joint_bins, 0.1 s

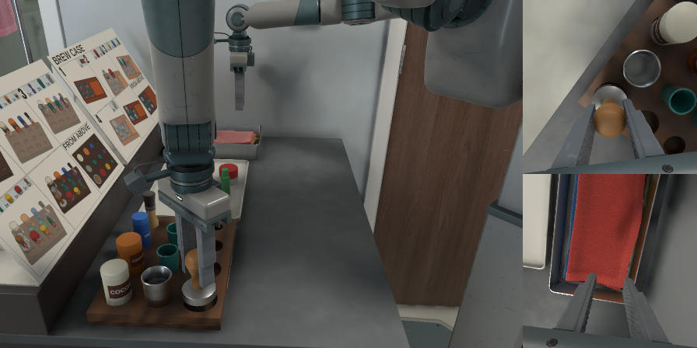R joints 78 -12 -87 34 79 -83 -3, 732 103 143, 0 0 -100, 75 -66 0, 39. L joints 16 112 -79 125 67 -28 -56, 184 606 93, -1 0 -100, 100 7 -1, 38. Torso joints 794. Base. Camera -319 894 571, 68 -57 -46, -64 -77 1

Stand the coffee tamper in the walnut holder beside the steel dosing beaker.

128 128 128 128 128 128 128 77 128 127 128 128 127 128 129 1 128 128 128 128
